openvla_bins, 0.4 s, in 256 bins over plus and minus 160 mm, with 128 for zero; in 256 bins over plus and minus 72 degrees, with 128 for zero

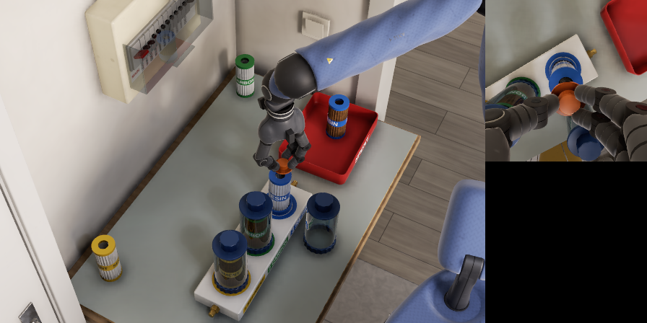R 93 -1 1785, 6 61 79, 88 -40 25, 15, tips 0 -19 176, 15 19 177, -15 18 177. Camera 2472, -1 -63 -77

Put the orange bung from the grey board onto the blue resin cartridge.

126 134 139 128 128 128 0 128 128 128 128 128 128 128 128 128
